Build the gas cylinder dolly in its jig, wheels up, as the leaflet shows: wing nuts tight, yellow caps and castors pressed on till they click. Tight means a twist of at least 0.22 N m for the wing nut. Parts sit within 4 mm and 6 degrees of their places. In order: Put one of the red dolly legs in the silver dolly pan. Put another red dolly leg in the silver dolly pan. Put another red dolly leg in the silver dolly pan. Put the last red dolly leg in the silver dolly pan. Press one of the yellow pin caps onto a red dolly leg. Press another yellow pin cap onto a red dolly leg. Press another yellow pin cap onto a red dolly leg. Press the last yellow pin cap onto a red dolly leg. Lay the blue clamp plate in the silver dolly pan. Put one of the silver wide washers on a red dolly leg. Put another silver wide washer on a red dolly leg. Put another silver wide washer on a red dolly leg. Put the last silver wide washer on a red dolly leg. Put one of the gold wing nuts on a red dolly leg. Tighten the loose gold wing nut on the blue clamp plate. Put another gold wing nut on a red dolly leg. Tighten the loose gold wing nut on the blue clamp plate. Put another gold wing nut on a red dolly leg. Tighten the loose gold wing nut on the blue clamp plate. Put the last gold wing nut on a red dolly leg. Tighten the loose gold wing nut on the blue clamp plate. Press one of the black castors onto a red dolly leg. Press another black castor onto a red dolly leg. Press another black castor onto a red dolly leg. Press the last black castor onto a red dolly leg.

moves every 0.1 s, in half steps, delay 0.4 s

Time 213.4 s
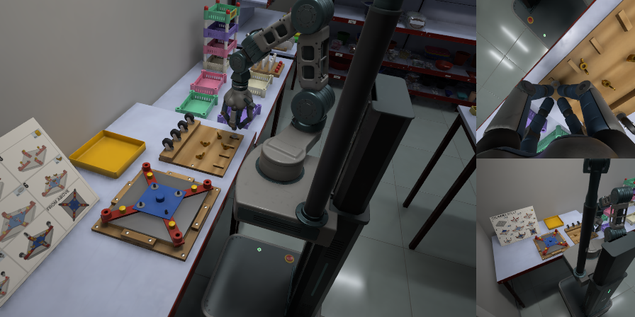C539 R516667513500600500405500531016t500483657i517500658m500517657r482500658e560552483

R500544500
R500546500
R501538498
R501524498
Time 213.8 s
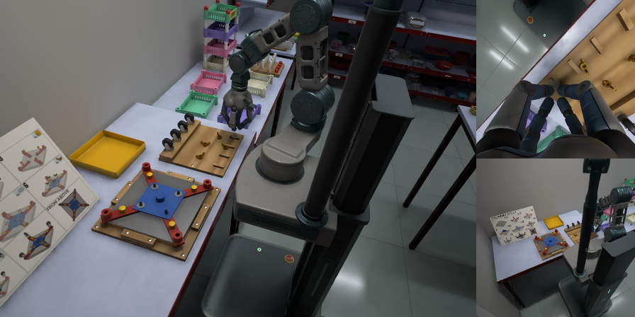C539 R516669513500600500405500531016t500483657i517500658m500517657r482500658e559552484

R500512500
hold
R500500500
hold
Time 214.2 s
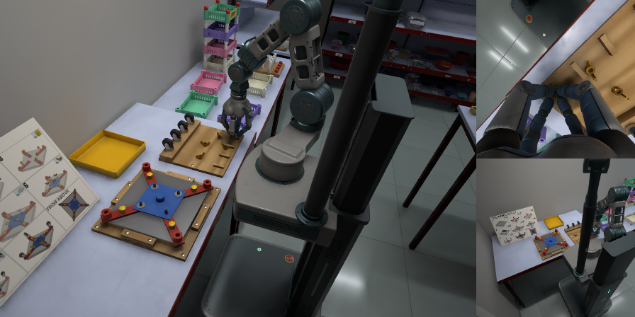C539 R516677513500600500405500531016t500483657i517500658m500517657r482500658e553555488

hold
Rt500504500i495500500m500496500r505500500
hold
R500502500t500505500i495500500m500496500r506500500
Rt500505500i495500500m500495500r506500500
Rt500505500i495500499r506500499
R500502500t500501500i494500500m500495500r506500499
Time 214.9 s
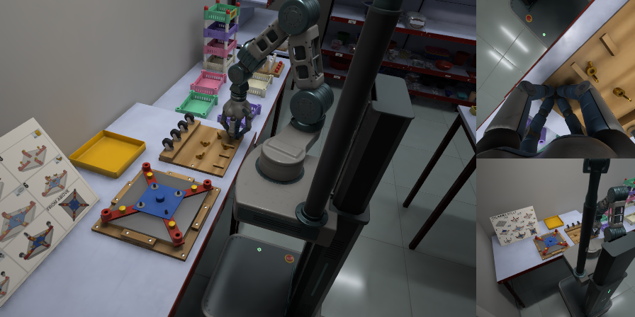C539 R516678513500600500405500531012t500484657i516500658m500516657r484500658e552555488

R500502500t500500499i496500499m500494499r506500499
Ri499500499m500494499r502500499
R500502500t500505498i494500496m500494497r507500496
Rt500508497i489500494m500490494r511500494
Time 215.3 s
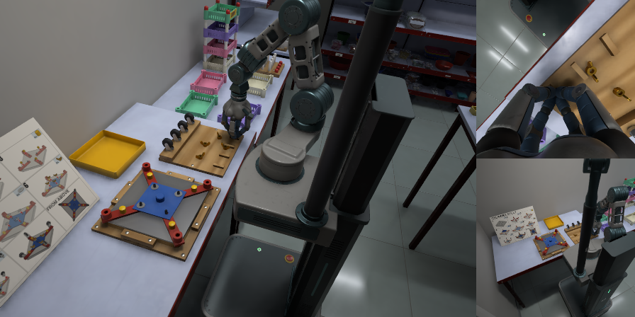C539 R516678513500600500405500531005t500489658i512500658m500512658r489500658e552555488

Rt500508497i488500494m500489494r512500494
Rt500508496m500489494
hold
hold
R500478500t500516491i476500485m500477485r524500485
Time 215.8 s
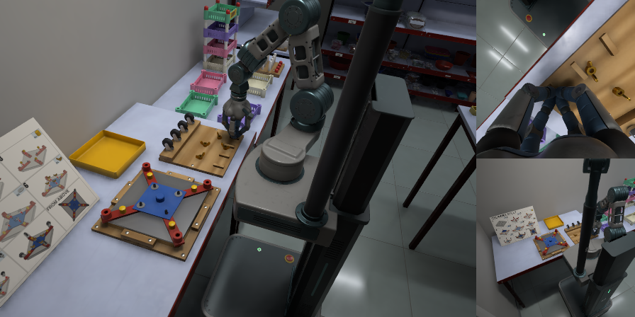C539 R516678513500600500405500531004t500488658i512500658m500511659r489500659e552555488

R499454497t500527481i461500469m500461469r540500468
R492446482t500536471i451500451m500451451r550500450
R483454461i450500451
R466470429
R451484399e500498472
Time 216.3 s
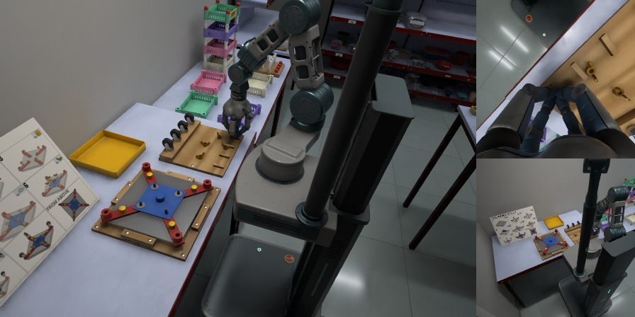C539 R516676513500600500405500531004t500488658i512500658m500511658r489500659e553554488

R443494381e485502477
R444496375e472502483
R441498376
R440498378
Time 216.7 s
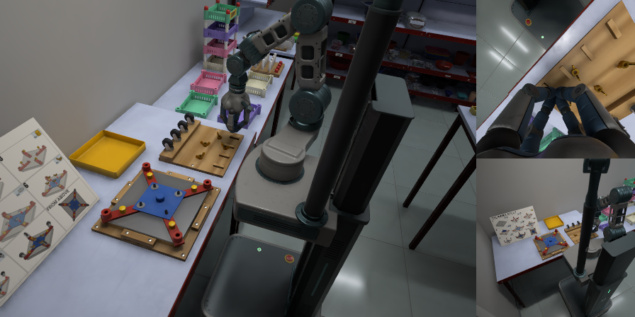C539 R513667505500600500405500531004t500489658i512500658m500511658r489500659e559551482

R443498377
R443496377e430504486
R443498377e418502485
R440498378e413506475
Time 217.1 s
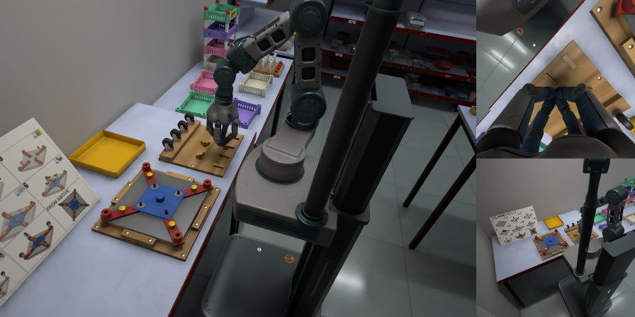C539 R501666480500600501405500531004t500489658i512500658m500511658r489500659e554552477

R440498378e411510463
R443496377e414514451
R441496376
R442498379
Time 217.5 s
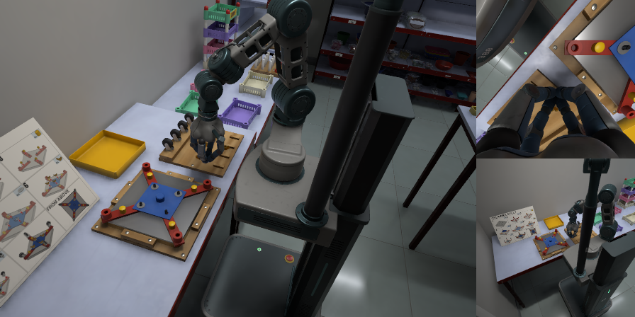C539 R489665454500600501405500531004t500489658i512500658m500511658r489500659e540553474

R443500381
R447504389
R460514416
R475522447
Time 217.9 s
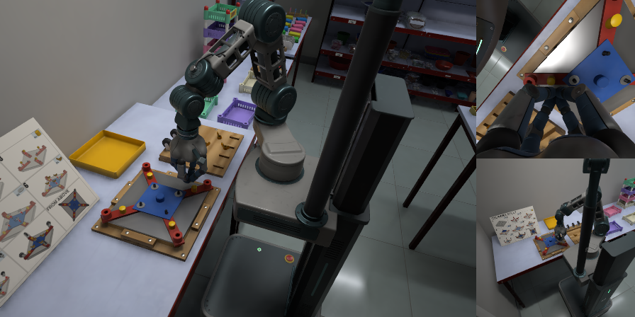C539 R477664429501600501405500531004t500489658i512500658m500511658r489500659e522555464

R490516477
hold
hold
hold
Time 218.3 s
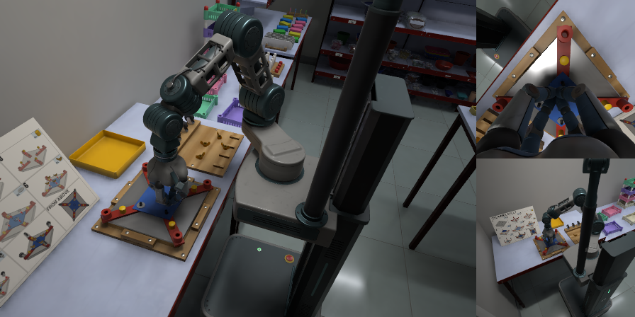C539 R467666406501600501405500531004t500489658i512500658m500511658r489500659e508561451

hold
hold
hold
R501500503
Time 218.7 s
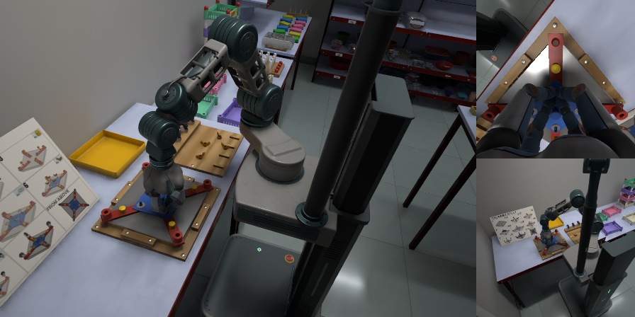C539 R466668403500600500405500531004t500489658i512500658m500511658r489500659e505562448

hold
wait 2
R498500499t500532476i454500459m500455459r546500458
R497502501t500528481i460500468m500461468r540500467
R497506503t500523485i467500476m500468476r533500475
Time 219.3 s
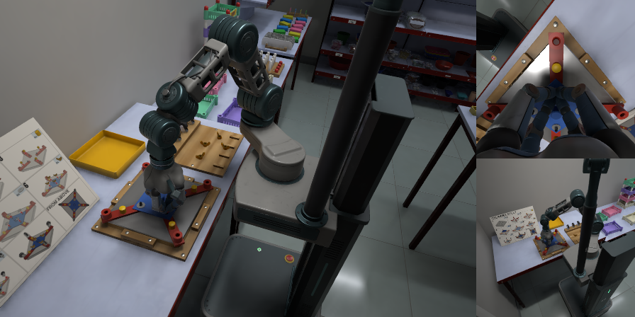C539 R466668403500600500405500531004t500489658i512500658m500511658r489500659e506562448

R499508502t500517490i474500484m500475484r526500483
R499510502t500513493i480500488m500481488r520500488
R500512500t500512494i482500490m500483490r518500490
R500514500t500511495i484500491m500485491r516500491
R500510500t500510495i486500492m500487492r515500492
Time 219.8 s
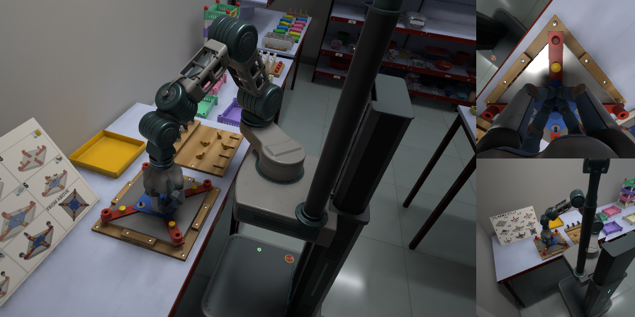C539 R465669404500600500405500531004t500489658i512500658m500511658r489500659e505563448

Rt500508496i488500494m500489494r512500493
hold
hold
Rt500507496i489500494m500490494r511500494
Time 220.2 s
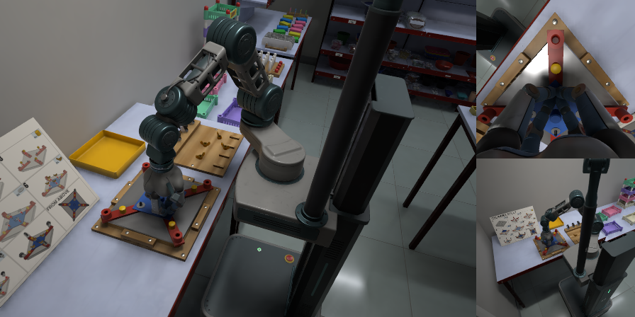C539 R465671404500600500405500531004t500489658i512500658m500511658r489500659e505563447

Rt500501498i497500497m500498497r503500497
R499500502t500492499i507500499m500507499r493500499
R501496503t500488499i512500499m500512499r488500499
R504480506i513500500m500511501r488500500
R509466514i508500500
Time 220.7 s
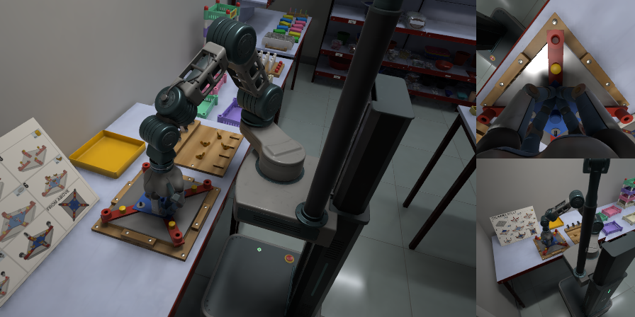C539 R465671403500600500405500531004t500488658i512500658m500512658r489500658e504563447

R515468538500498500500i503500500
R521480566500494500500t500500501r499500500
R525490596500492500500m500501500
R528496614500490500500
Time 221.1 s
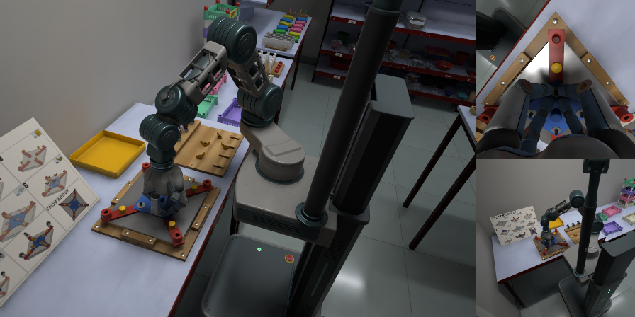C539 R466670404500600500405500531023t500478657i521500657m500521657r480500657e505563448

R530500621501490498500e558484561
R529502623503490499500
R527502622502488501500
R525502622500488500500
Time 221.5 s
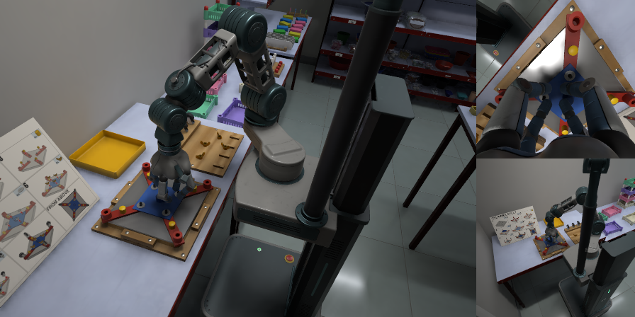C539 R469665417500600500404500527028t500477658i524500657m500523658r476500657e513558457

R525504622501490498500
R527506622503490499500
R525510617503490499500
R520514607502490501500
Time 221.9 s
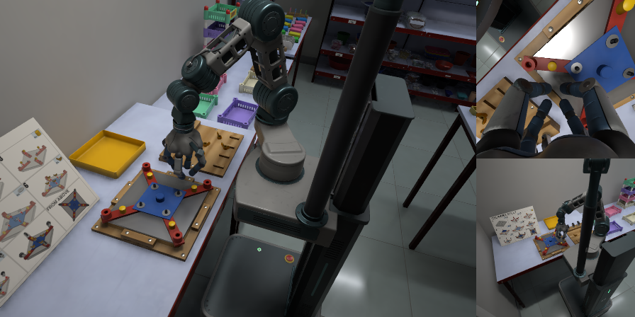C539 R475665442499600500402499520028t500477658i524500657m500524658r476500657e525554470

R515516583
R509516555500496500500
R502510527
hold
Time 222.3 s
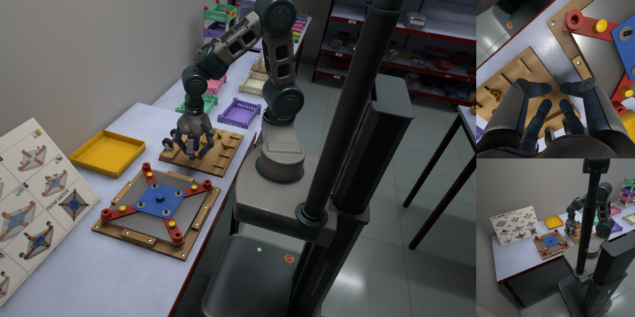C539 R480666467500600500401500512028t500477658i524500657m500524658r476500657e533553478

R500500500
hold
R500500500
R501508496
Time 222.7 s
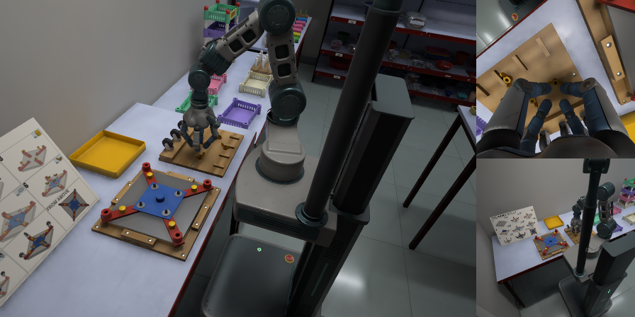C539 R483669480500600499400500509028t500477658i524500657m500524658r476500657e534553481

R506520491
R508534490501502498500
R508544490
R505542493e476516495
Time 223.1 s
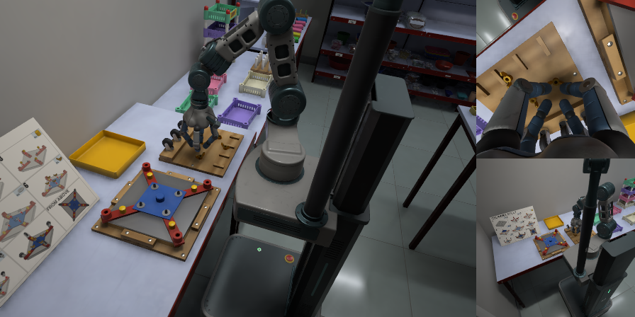C539 R483669480500600500400500509028t500477658i524500657m500524658r476500657e534553481

R501532496e484514496
R503518499e490508498
hold
hold
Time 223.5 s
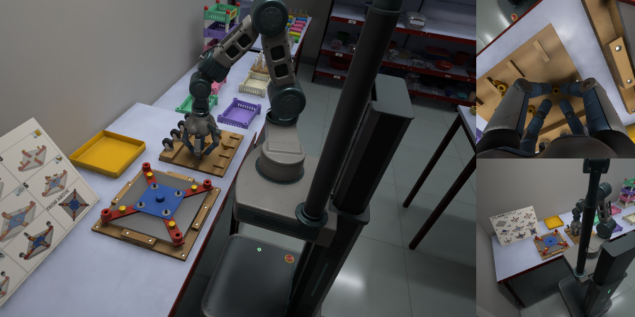C539 R484677478501600500400501509028t500477658i524500657m500524658r476500657e529555480

hold
Rt500506500i496500500m500495500r505500500
hold
Rt500506500i496500500m500495500r505500500
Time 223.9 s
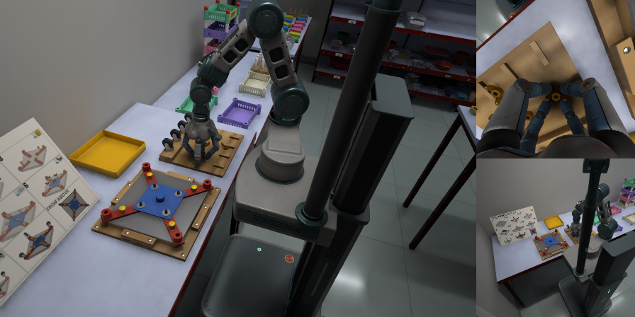C539 R484680478501600500400501509028t500477658i524500657m500523657r476500657e527557480

Rt500506500i496500500m500495500r505500500
Rt500506500i496500500m500495500r505500500
Rt500506500i496500500m500495500r505500500
Rt500500499i496500500m500500499r501500500
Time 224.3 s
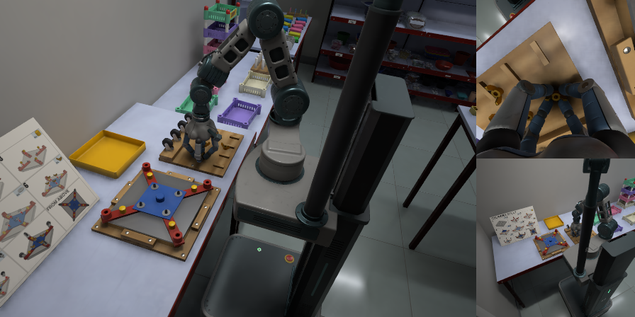C539 R484680478501600500400501510019t500482658i521500657m500520658r480500657e527557480

Ri495500500r500500499
Rt500505498i498500499m500494498r504500498
Rt500509497i495500497m500489496r509500496
Rt500510497i493500496m500488495r512500495
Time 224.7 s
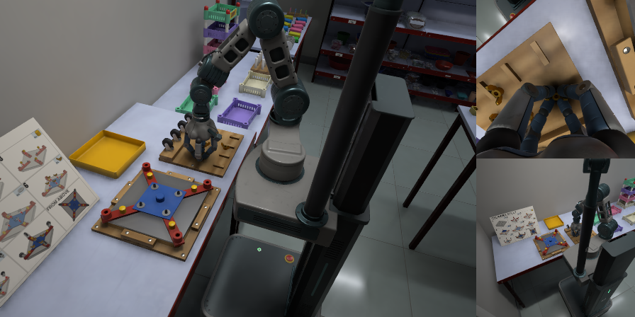C539 R484680478501600500400501510013t500486659i517500657m500518659r484500658e527557480

Rt500509496i492500495m500487494
Rt500509496i491500496r511500495
Rt500510495i490500495m500486493r512500494
R500490500m500485493r513500494
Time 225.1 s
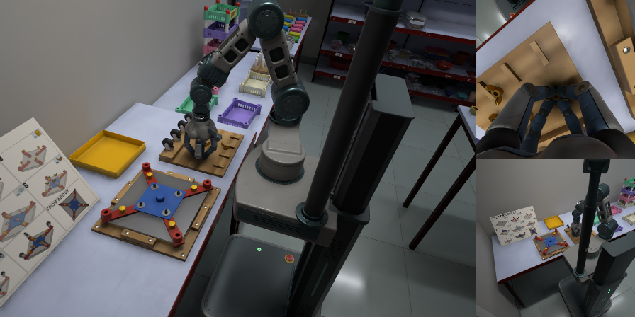C539 R484680478500600500400500510012t500486658i516500657m500517658r484500658e527557480

R500470500i490500495
R494452493499498502500
R488448482499492502500r514500493
R473458459500480500500
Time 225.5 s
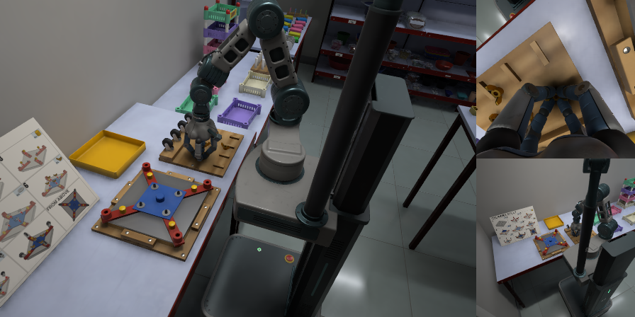C539 R484680478501600500400501510011t500487658i515500657m500517658r484500658e527557480

R452474432501468498500
R437488409501458498500
R431494398500454500500
R431496396500452500500
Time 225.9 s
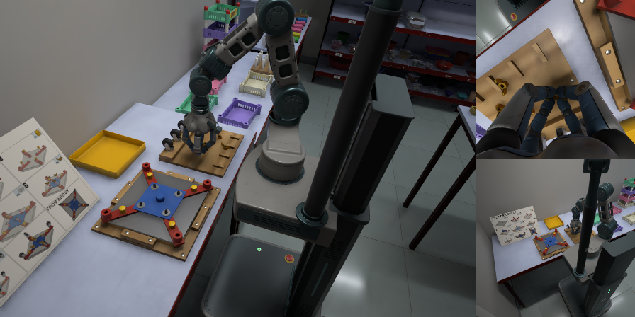C539 R483671475499600500400499506011t500487658i515500657m500517658r485500658e533554480

R431496396500452500500
R431498398499452502500
R434498401499454502500
R445498416499462502500
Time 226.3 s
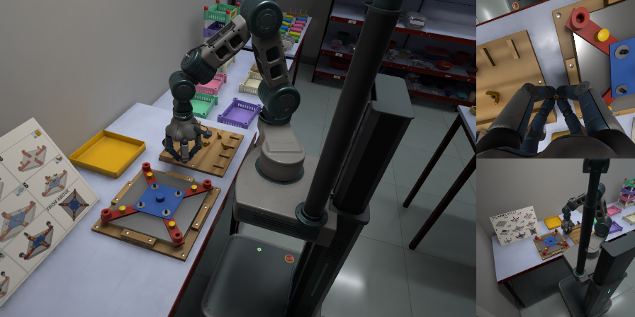C539 R470668457500600500403500476011t500487658i515500657m500517658r485500658e523555474

R459498439500472500500e465518469
R477498465500482500500
R491498486
hold
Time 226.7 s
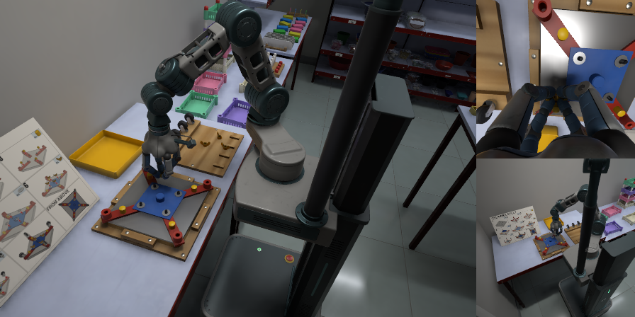C539 R456667436500600500416500445011t500487658i515500657m500517658r485500658e508558464

hold
hold
R500502500
R502506501
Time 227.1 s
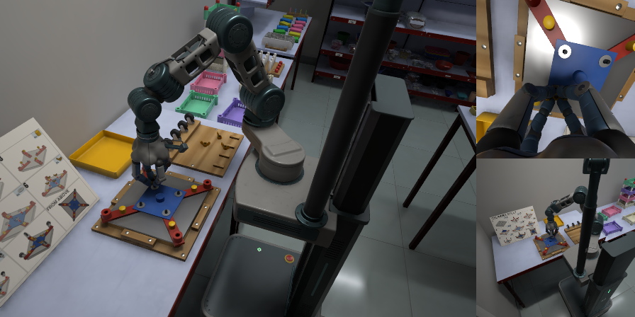C539 R452667429500600501423501436011t500487658i515500657m500517658r485500658e503561459

R503510503
R501510503
R500512500
R500512500
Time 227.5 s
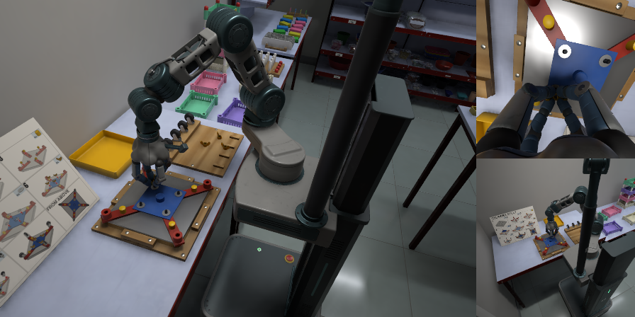C539 R452667429500600500423500436011t500487658i515500657m500517658r485500658e503561459

R502512501m499485493
R500508500
R500500500m499485493
Rm499485493
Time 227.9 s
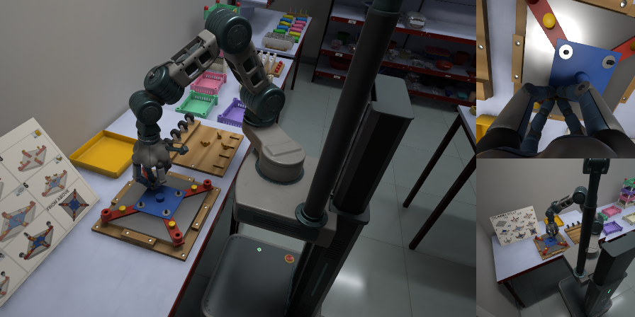C539 R452670429500600500423500437011t500487658i515500657m500517658r485500658e502562459

R500500500m499485493r513501493
Rm499485492r513501493
Rm499485492
Rm499485492r513501493
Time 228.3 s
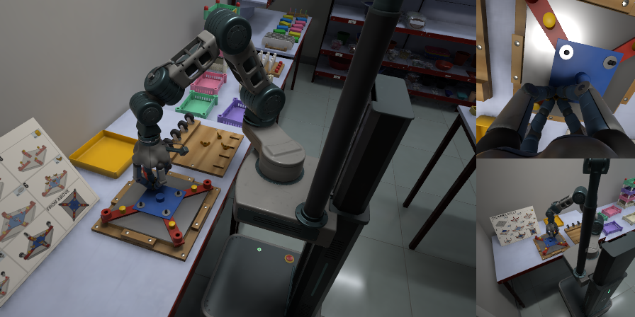C539 R452670429500600500423500437011t500487658i515500657m500517658r485500658e502562459

Rt500507496i493500496m499489495r510500495
Rt500502499i498500499m500497499r503500499
Rt500499500i501500500m500501500r499500500
Rt500497500i503500500m500504500r497500500
Rt500494500i505500500m500505500r495500500
Rt500480499i519500500m500517499r482500499
Rt500477499i522500500m500519499r477500499
Rt500483499i516500500m500515499r483500499
hold
Rt500499500r498500500
R497498501501500503500
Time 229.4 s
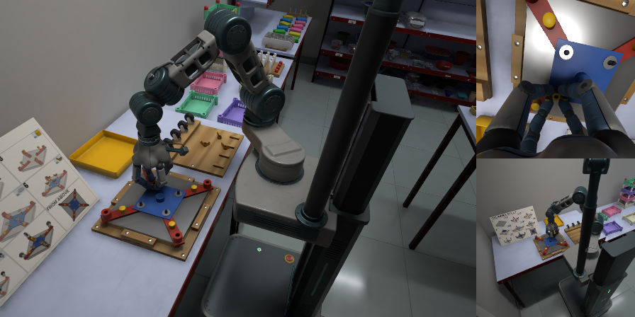C539 R452670429500600500423500436026t500478659i522500657m500523659r478500658e502562459

R491486507511500511500
R482478512519500516500
R466482506516500513500
R452492501
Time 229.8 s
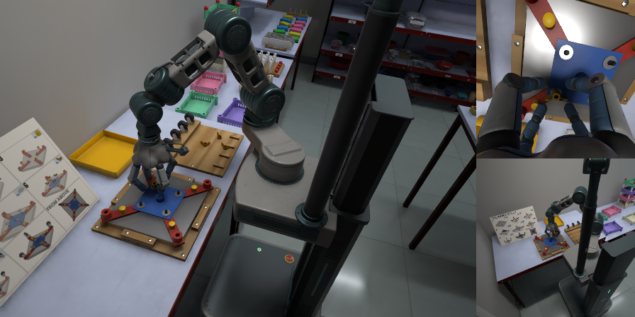C539 R452670429500600500423500436058t500462658i538500657m500538658r463500657e502562459

R453500516
R463500535
R489500549i497500500
R513500548i495500500
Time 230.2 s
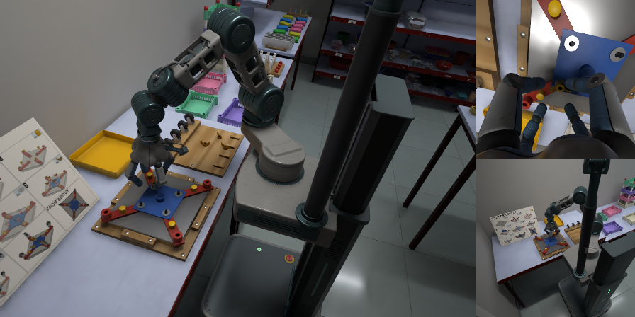C539 R448667431492599509423500436057t500462658i538500657m500538658r462500657e503561457

R538502534i494500499
R552502514i494500499
R551502486
R536502463
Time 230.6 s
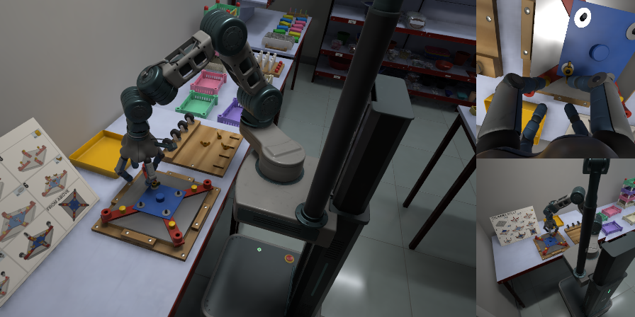C539 R441667437492599510423500436057t500462658i542500658m500538658r462500657e500562458

R509502450i504500501
R485502451i507500502
R462500466i509500502
R451500487i511500503
